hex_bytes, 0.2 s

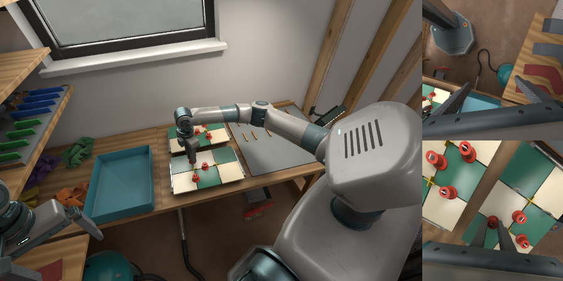R -144 748 631, 0 100 0, 61 0 -80, 27. L -372 502 137, 0 100 0, -76 0 -65, 128. Base. Camera 817, -4 70 71, 100 6 0

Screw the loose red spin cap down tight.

7FF7FC7FF801803827D56800800800800800800000800800800
